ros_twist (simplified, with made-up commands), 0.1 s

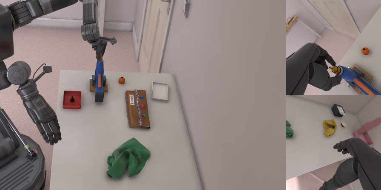R 604 -120 301, 0 0 -100, 100 0 0, 96, tips 15 -12 123, 21 106 124, 4 106 125, -13 107 122, -28 104 102. L 340 431 194, 0 0 -100, 37 -93 0, 14, tips 16 -26 124, 15 -68 125, 7 -44 74, -10 -40 66, -21 -39 59. Base. Camera 1340 -702 1316, -40 63 -66, 77 63 13

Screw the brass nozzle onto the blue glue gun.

right_twist: {linear: {x: 0.000, y: 0.000, z: 0.000}, angular: {x: 0.00, y: 0.00, z: 0.00}}
right_gripper: {position: 0.096}
right_thumb: {thumb_x: 0.000, thumb_y: 0.000, thumb_z: 0.000}
right_index: {index_x: 0.000, index_y: 0.000, index_z: 0.000}
right_middle: {middle_x: 0.000, middle_y: 0.000, middle_z: 0.000}
right_ring: {ring_x: 0.000, ring_y: 0.000, ring_z: 0.000}
right_little: {little_x: 0.000, little_y: 0.000, little_z: 0.000}
left_twist: {linear: {x: 0.000, y: 0.000, z: 0.000}, angular: {x: 0.02, y: 0.02, z: 0.13}}
left_gripper: {position: 0.014}
left_thumb: {thumb_x: 0.000, thumb_y: 0.000, thumb_z: 0.000}
left_index: {index_x: 0.000, index_y: 0.000, index_z: 0.000}
left_middle: {middle_x: 0.000, middle_y: 0.000, middle_z: 0.000}
left_ring: {ring_x: 0.000, ring_y: 0.000, ring_z: 0.000}
left_little: {little_x: 0.000, little_y: 0.000, little_z: 0.000}
cmd_vel: {linear: {x: 0.000, y: 0.000}, angular: {z: 0.00}}
